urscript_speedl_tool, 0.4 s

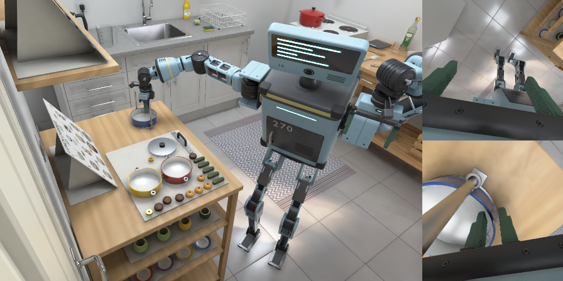R -310 931 1455, 0 100 0, 12 0 99, 20. L 513 535 740, 0 100 0, -85 0 53, 110. Base. Camera 970, 4 62 79, 100 -6 0

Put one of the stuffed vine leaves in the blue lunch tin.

speedl(in_tool([-0.050, -0.052, -0.134, 0.00, 0.00, -0.08]), a=5) # right
rq_move(194) # right
speedl(in_tool([0.000, 0.000, 0.000, 0.00, 0.00, 0.00]), a=5) # left
rq_move(0) # left
set_base([0.000, 0.000, 0.000])
